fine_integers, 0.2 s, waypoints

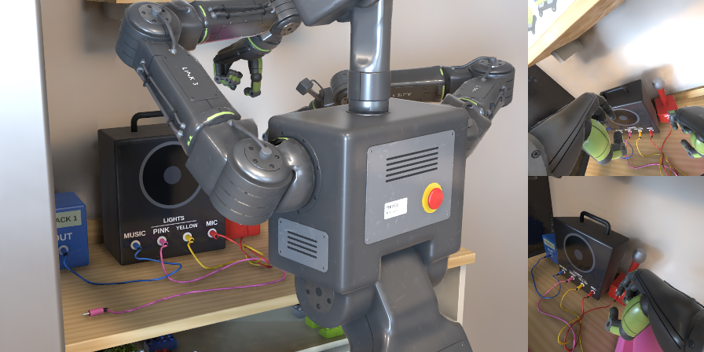R 471 -210 224, 15 36 -92, 99 -4 15, 13, tips 17 27 107, 17 67 108, 6 43 74, -10 40 66, -21 39 59. L 459 -101 379, 22 -10 -97, -97 -16 -20, 13, tips 17 -27 106, 17 -67 108, 6 -44 74, -10 -40 66, -22 -39 60. Base. Camera -794 909 627, 73 -63 -25, -65 -76 0
47104,-20993,22423,-20830,-20667,-5528,1257,1715,2747,10666,1736,6668,10774,632,4340,7388,-1013,4027,6590,-2122,3946,5938,45865,-10148,37931,-23169,19928,-3620,1302,1723,-2722,10602,1728,-6671,10755,624,-4376,7386,-1014,-4030,6590,-2169,-3899,5993,0,0,0

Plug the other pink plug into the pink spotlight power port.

47396,-16938,20775,-18986,-22237,-5325,1285,1713,2740,10667,1765,6712,10811,632,4361,7385,-1020,4018,6590,-2085,3951,5942,45880,-10129,37938,-23172,19931,-3624,1310,1726,-2716,10603,1757,-6681,10707,597,-4402,7415,-1019,-4022,6564,-2093,-3864,5965,4,2,0
